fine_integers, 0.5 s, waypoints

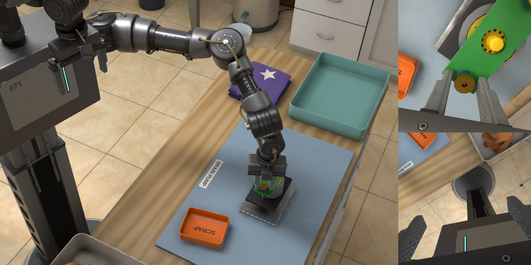R 314 38 1473, 0 0 -100, 0 -100 0, 110. L 611 415 1001, 0 0 -100, 73 68 0, 33. Base. Camera 1213 -418 2281, -51 47 -72, 69 73 -1
31437,3751,147322,-31411,-1,18,11000,61077,41522,100086,12583,28762,38,3340,0,0,0

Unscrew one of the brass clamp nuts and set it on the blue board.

31418,3755,147322,-31418,-2,24,11000,61126,41472,100136,20099,24124,29,1971,-2,0,0
